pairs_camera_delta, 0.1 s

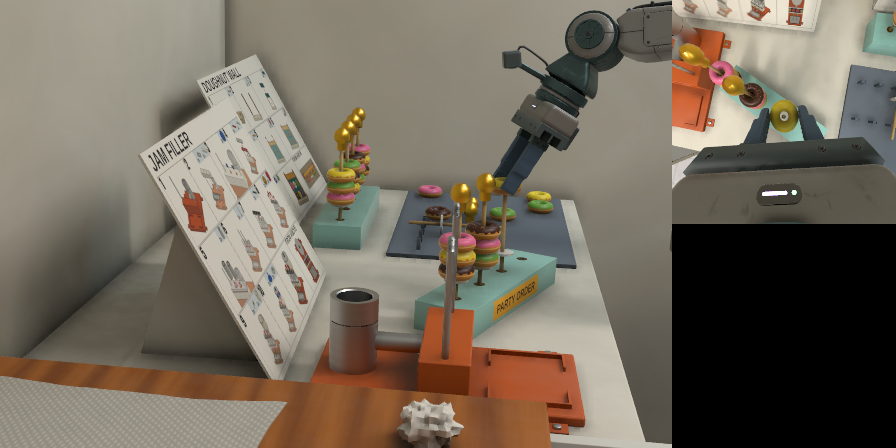R 237 -61 1414, -52 84 17, -11 -27 96, 41. Base. Camera 485, 2 -96 -27

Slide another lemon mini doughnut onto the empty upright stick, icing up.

position x=-1 y=+34 z=+8 rotation rx=-1.5 ry=+0.0 rz=-0.2 grip=-1 | base forward=+0 left=+0 turn_left=+0.0
